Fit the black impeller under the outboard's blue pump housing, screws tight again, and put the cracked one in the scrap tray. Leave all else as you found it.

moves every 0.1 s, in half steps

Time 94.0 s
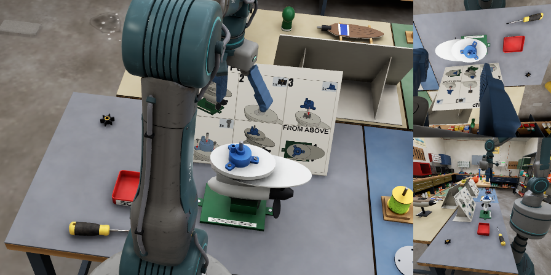C546 R516698470499600500411500546090e496597386

R499498498
E505490
E518468
E531444
E537433
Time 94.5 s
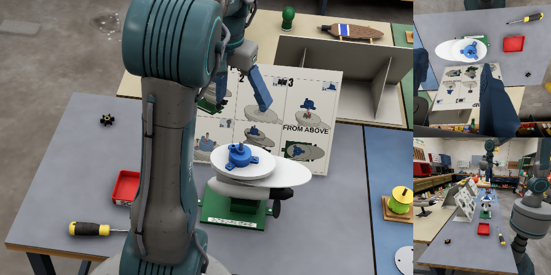C546 R516698470499600500411500546090e496597386

E530445
hold
hold
hold
hold
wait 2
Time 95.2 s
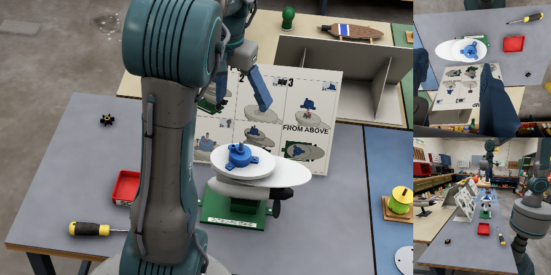C546 R516698470499600500411500546090e496597386

hold
B499503500
B495509500
B490518500
B485527500
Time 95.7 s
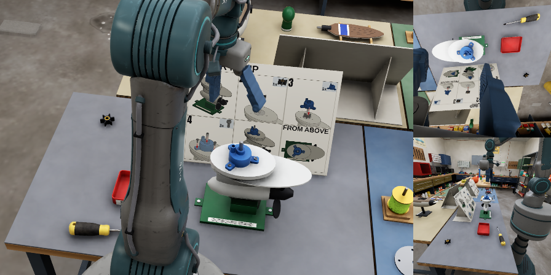C546 R511698470499600500411499546090e491597386

B480536500
B477543500
B474548500
B471553500
B468557500
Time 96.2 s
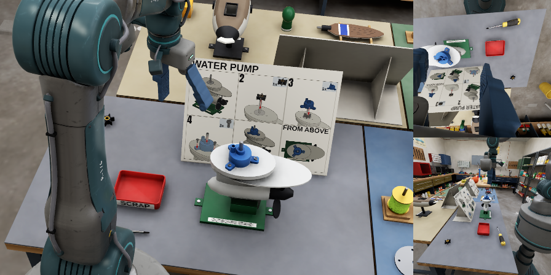C546 R481698470499600500411499546090e464597385

B468559500
B468559500
B468558500
B469556500
B472552501
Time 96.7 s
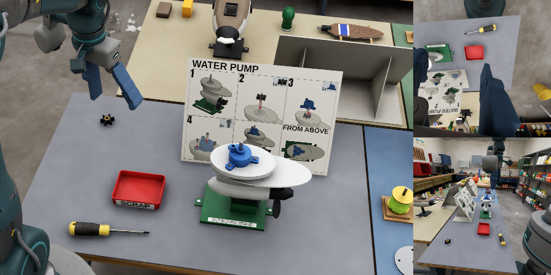C546 R445698469499600500411500546090e428597385

B475546501
B479539500
R504498495 B483531500
B487523500
B492514500
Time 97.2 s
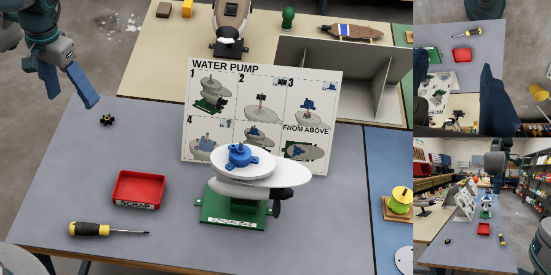C546 R425699468500600500411500546090e405597384

B497506500
hold
hold
hold
R498500496500502500470
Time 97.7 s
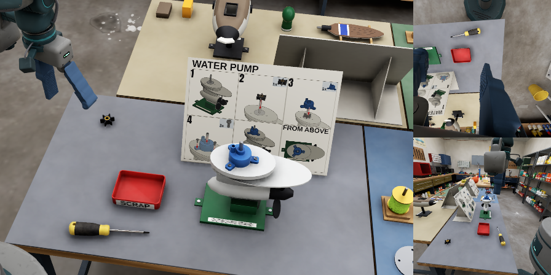C546 R424699469499600500411500546090e404597384

R503518492500508500500
R506540486502518499500
R510570476502530499500
R513592471502538499500
R514608468502544499500
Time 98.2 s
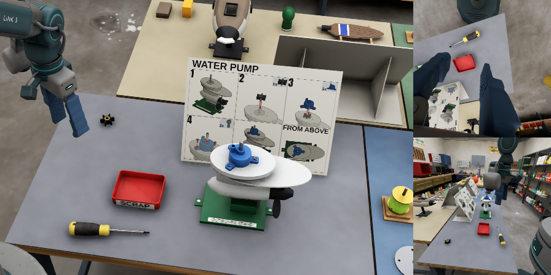C546 R427716464500600500426500567060e405597388

R515614464503550500500
R514618463503550500500
R513618462501550498500
R513618463501550498500
R515616465500550500500
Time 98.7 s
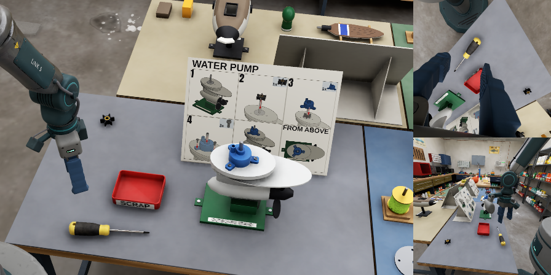C546 R431750454500600501466499594060e413603405

R515610465500550500500
R512600468500544500500
R508576473500534498500
R505552480500524498500
R503524490
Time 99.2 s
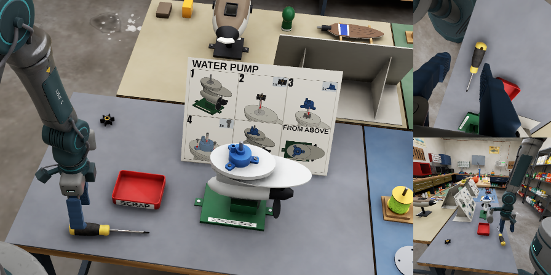C546 R434771448500600500498500600060e423615423

hold
R500498498500500500500
hold
hold
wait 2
R498496498
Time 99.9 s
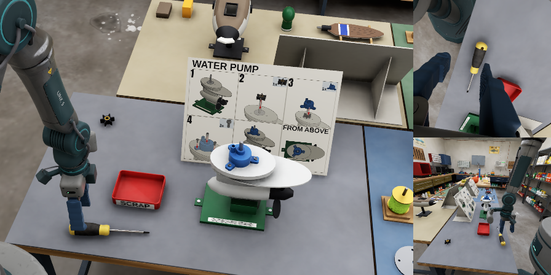C546 R434772448500600500498500600060e424616424

hold
hold
hold
R500520500
R500544504500502500500
R502562510
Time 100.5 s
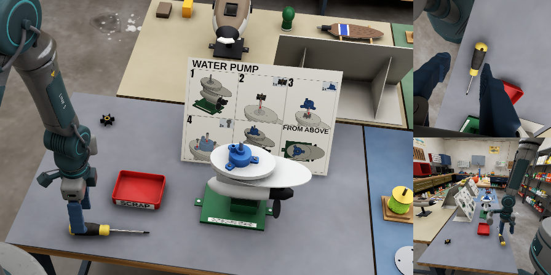C546 R434776448500600500499500600060e426620428

R502568510502502500500
R500562504
R500552500
R500538494
R498526490
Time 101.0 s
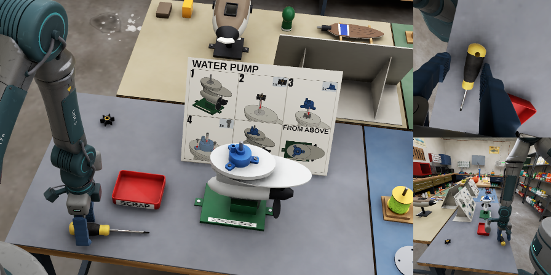C546 R434792450500600500500500600060e431634441

R498512492
hold
hold
R500498498500500500460
R500498498500500500460
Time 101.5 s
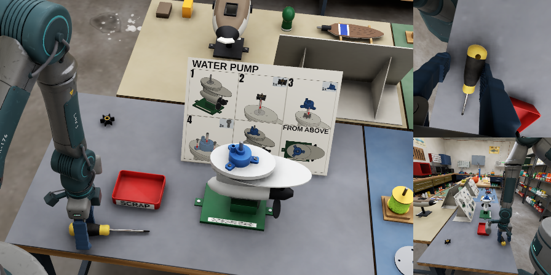C546 R434794449500600500500500600059e431635442

R500498500500500500460
R500498500500500500460
R500498500500500500467
hold
hold
hold
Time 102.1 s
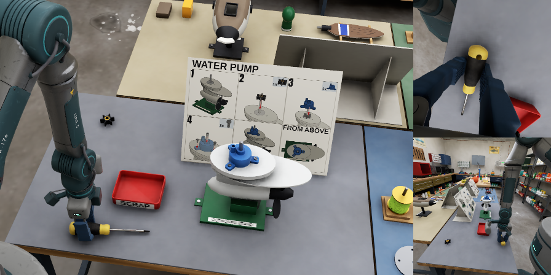C546 R434794449500600500500500600032e432635442

R500476498
R502450498
R506422496498504502500
R516404492494510504500
R540398490490524516500
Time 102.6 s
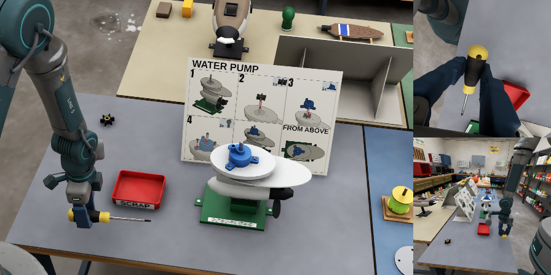C546 R437776448497600497505503600032e428622430

R564400486489538530500
R579406485497550551500
R583412487507554564500
R585424492523554572500
R588436494535554574500
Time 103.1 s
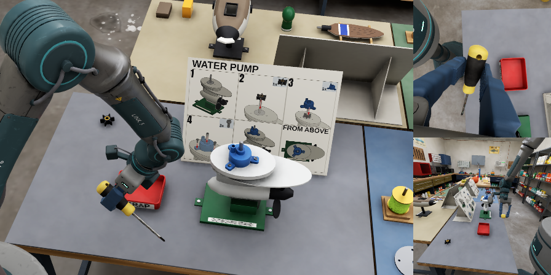C546 R458753446448584517546511588032e449617407

R593450495549550573500
R595464497562548569500
R592480498570546561500
R585492498573544554500
R557514500566540546500
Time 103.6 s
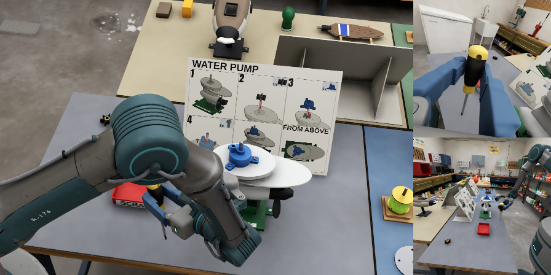C546 R483747446435518574575500566032e484645389

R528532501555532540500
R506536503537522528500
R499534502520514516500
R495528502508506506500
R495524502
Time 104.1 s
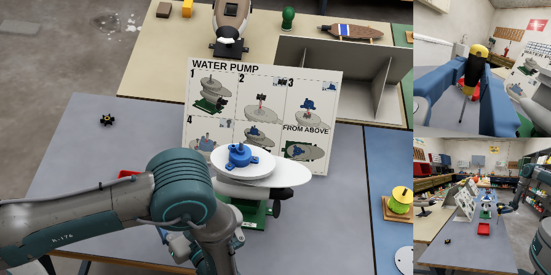C546 R485755447446488583584499554031e496672387

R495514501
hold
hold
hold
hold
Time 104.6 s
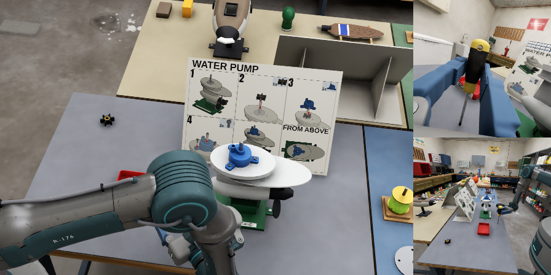C546 R485757447446488583584500554031e497673387

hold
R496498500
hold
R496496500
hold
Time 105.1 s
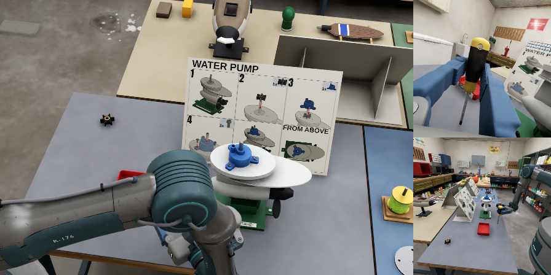C546 R485757447446488583584500554031e497673387

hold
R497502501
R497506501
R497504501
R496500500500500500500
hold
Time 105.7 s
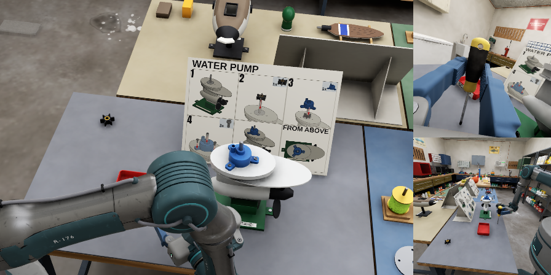C546 R485758447446488583584500554031e497674387

hold
R497504501485500491500
R497508501469500481500
R497510498458500473500
R500512496452500467500
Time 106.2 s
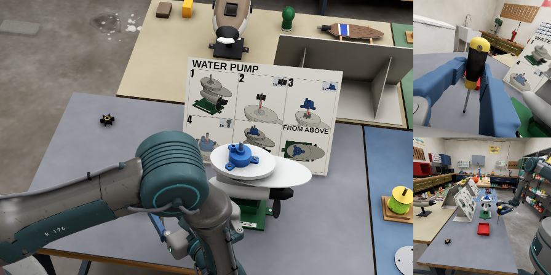C546 R484759447447515583584501554031e493662387

R501512498446500465500
R501514498444498462500
R502516497442498461500
R504518493442498460500
R505518491443498458500
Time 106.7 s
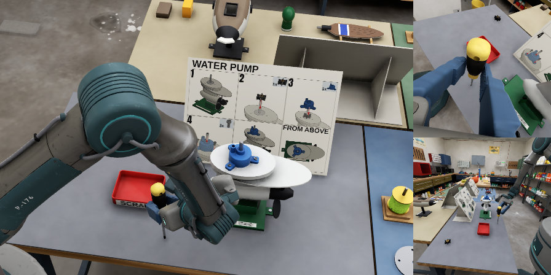C546 R485760446459569560584502555031e475633392

R506520490444500458500
R506520487446500459500
R506520487448498463500
R506518490455498467500
R506518494462500471500
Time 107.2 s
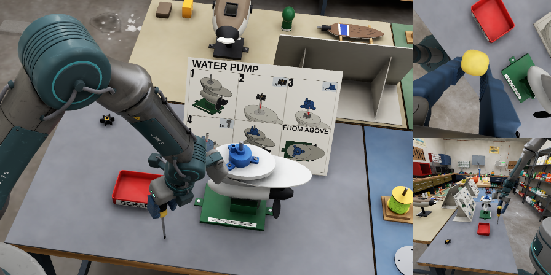C546 R487761443484596521584502554031e456620402

R502518497478500479500
hold
hold
hold
R499498497499494494500
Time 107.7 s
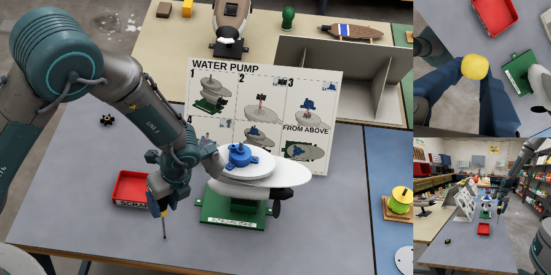C546 R487761443489598515584501555030e453618404

R493478500500486493500
R468462505496464488500
R444456509490440483500
R425464516486420477500
R419474520485412476500
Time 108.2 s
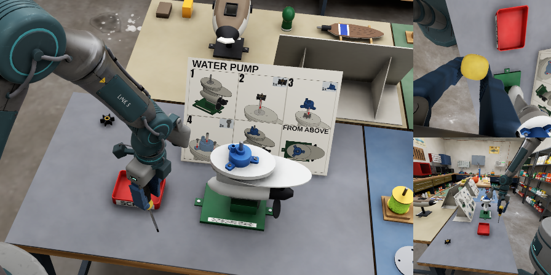C546 R475753446500600504545496589030e439611405

R427486519486418478500
R440498517491432482500
R459520510493456489500
R478540504498476496500
R492548500
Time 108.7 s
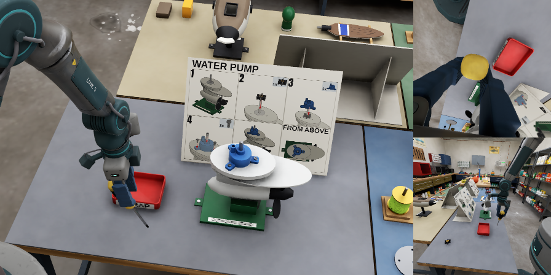C546 R463758450511599500500500600030e430610411

R496542498
R488530494
R474520492500500502500
R460520494500500504500
R454526496500500506500
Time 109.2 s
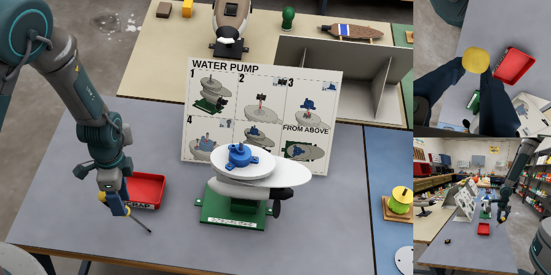C546 R457766449510600500500500600031e432614417

R448534498500500506500
R444540500500500508500
R444546500500500508500
R448550498502500508500
R454556496502500508500
